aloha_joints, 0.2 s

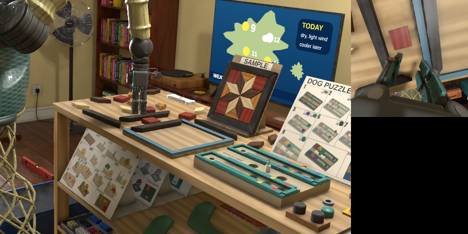R joints 142 2 -4 132 5 -9 30, 535 -261 978, 0 -1 -100, -64 -77 0, 44. Torso joints 745. Base. Camera -739 -1576 1486, 72 64 -28, 68 -73 7
[2.470, 0.031, -0.074, 2.308, 0.088, -0.158, 0.525, 0.39, 0.745, 0.000, 0.000, 0.000]

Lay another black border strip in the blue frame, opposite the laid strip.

[2.475, 0.000, -0.038, 2.332, 0.190, -0.143, 0.628, 0.39, 0.745, 0.000, 0.000, 0.000]
